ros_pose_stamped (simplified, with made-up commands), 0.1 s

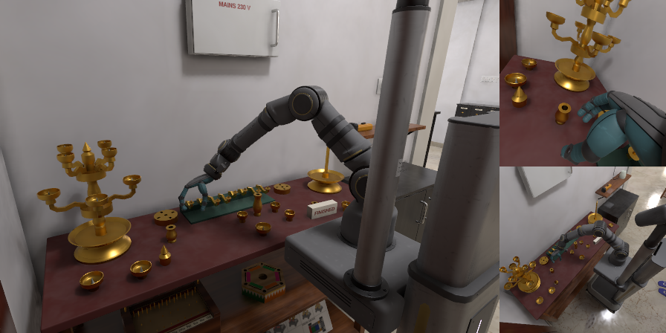R 459 332 99, -33 24 -91, 61 80 -1, 47, tips 13 9 105, 20 69 105, 6 69 105. Base. Camera -350 631 523, 80 -51 -32, -53 -85 1
pose: {position: {x: 0.4594, y: 0.3324, z: 0.0988}, orientation: {x: -0.313, y: -0.926, z: -0.064, w: 0.200}}
gripper: {position: 0.0474}
thumb: {thumb_x: 0.0126, thumb_y: 0.0093, thumb_z: 0.1046}
index: {index_x: 0.0200, index_y: 0.0694, index_z: 0.1053}
middle: {middle_x: 0.0058, middle_y: 0.0691, middle_z: 0.1055}
base: {forward: 0.0000, left: 0.0000, turn_left: 0.000}

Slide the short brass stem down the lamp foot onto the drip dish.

pose: {position: {x: 0.4636, y: 0.3969, z: 0.0831}, orientation: {x: -0.314, y: -0.926, z: -0.068, w: 0.197}}
gripper: {position: 0.0477}
thumb: {thumb_x: 0.0127, thumb_y: 0.0089, thumb_z: 0.1046}
index: {index_x: 0.0200, index_y: 0.0696, index_z: 0.1053}
middle: {middle_x: 0.0059, middle_y: 0.0693, middle_z: 0.1055}
base: {forward: -0.0001, left: 0.0000, turn_left: 0.000}
